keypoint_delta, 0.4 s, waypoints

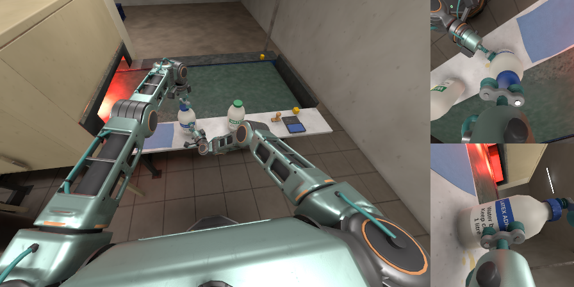R -145 663 561, -52 2 86, -1 -100 2, 0. L -160 526 599, 1 100 2, -81 0 59, 40. Camera 752, 0 83 55, 100 0 0

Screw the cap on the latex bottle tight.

R500499500499501500499501500 L502500499501499501498499498
